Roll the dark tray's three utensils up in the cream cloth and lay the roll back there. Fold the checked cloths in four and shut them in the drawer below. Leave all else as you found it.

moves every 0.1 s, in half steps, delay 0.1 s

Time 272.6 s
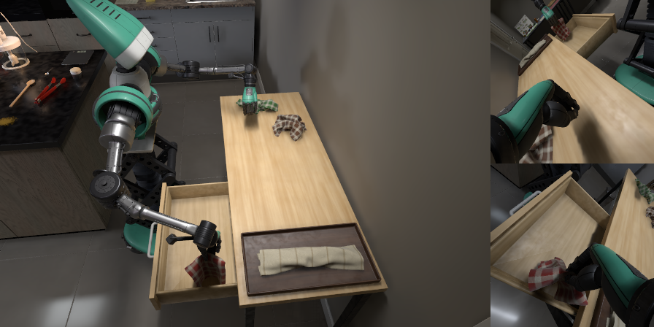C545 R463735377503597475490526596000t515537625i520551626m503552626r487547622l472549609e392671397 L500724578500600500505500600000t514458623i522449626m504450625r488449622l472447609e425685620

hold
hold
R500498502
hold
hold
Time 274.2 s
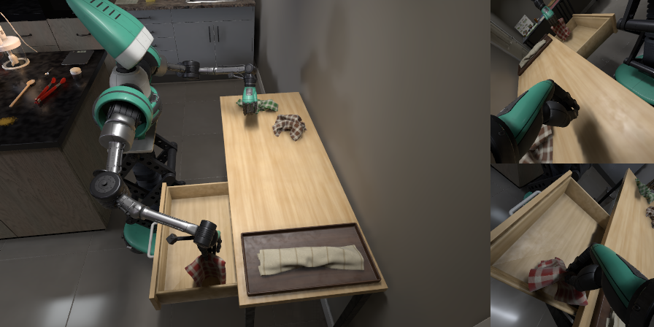C545 R463735377503597474490526596000t515537625i520551626m503552626r487547622l472549609e393671397 L500724578500600500505500600000t514458623i522449626m504450625r488449622l472447609e425685620

R495520514496500500500
R495522518496500498500
R495524520496500498500
R495520522496500500500
R495516526496500500500
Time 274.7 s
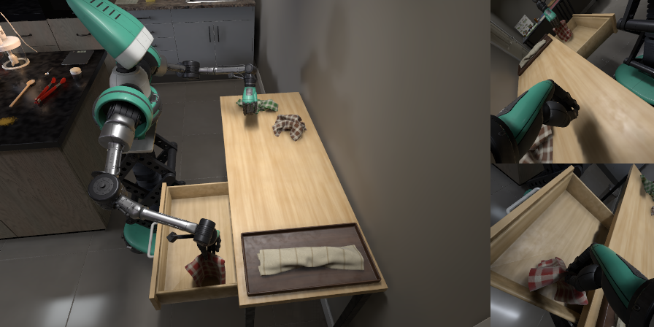C545 R462740381503596472490528595000t515537625i520551626m503552626r487547622l472549609e390673397 L500724578500600500505500600000t514458623i522449626m504450625r488449622l472447609e425685620

R495514528496498500500
R498512530496500498500
R498510532496500498500
R496510532496500500500
R498510532496500500500
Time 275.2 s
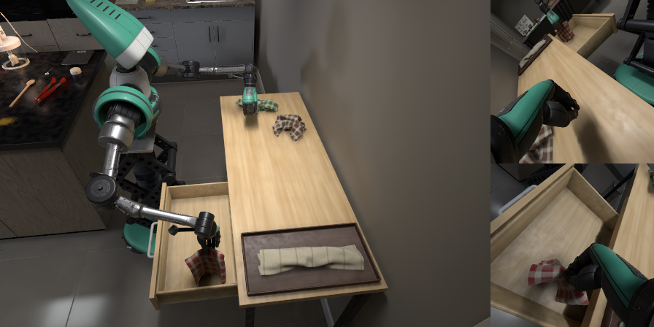C545 R461744388504595468490532594000t515537625i520551626m503552626r487547622l472549609e386676398 L500724578500600500505500600000t514458623i522449626m504450625r488449622l472447609e425685620

R498512530494500500500
R498514530494500498500
R498514530496500498500
R496516530496500500500
R495516528494500500500
